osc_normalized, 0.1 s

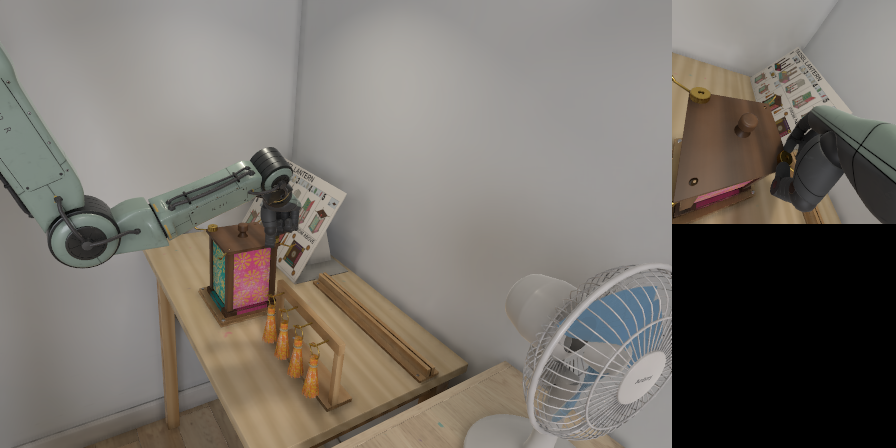R 595 223 189, 3 4 -100, 50 86 5, 7, tips 22 38 128, 24 75 129, 8 52 84, -14 48 75. Base. Camera 340 -715 660, 37 84 -39, 93 -36 10

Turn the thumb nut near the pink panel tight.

[0.000, 0.000, 0.000, 0.001, 0.001, -0.106, 1.00, 0.000, 0.000, 0.000, 0.000, 0.000, 0.000, -0.002, 0.000, -0.007, 0.000, 0.000, 0.000, 0.000, 0.000, 0.000]
